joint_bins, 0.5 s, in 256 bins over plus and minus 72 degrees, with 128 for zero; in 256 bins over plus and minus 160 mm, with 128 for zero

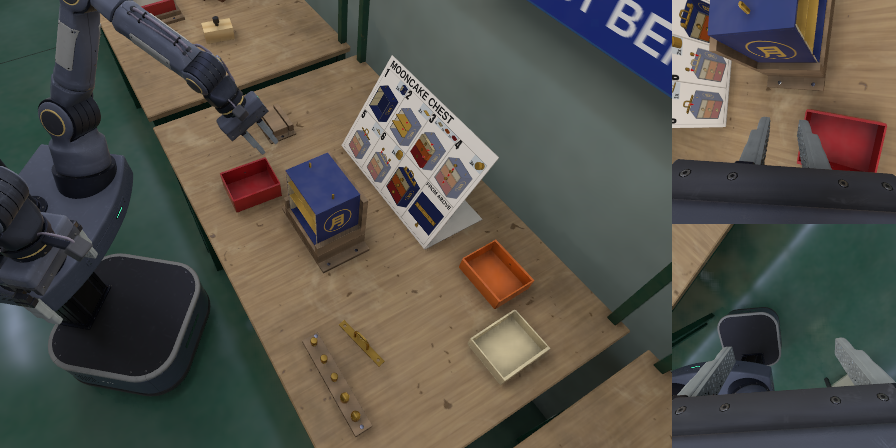R joints 11 7 18 74 -22 101 3, 406 -310 343, 0 0 -100, 0 -100 0, 110. L joints -8 23 3 92 -38 42 -24, 583 192 191, 50 1 -86, -68 -61 -41, 30. Torso joints 493. Base. Camera 886 -587 1023, -9 56 -82, 99 17 0

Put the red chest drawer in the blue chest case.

128 128 128 128 128 128 128 255 168 137 145 122 170 136 78 69 128 128 128 128
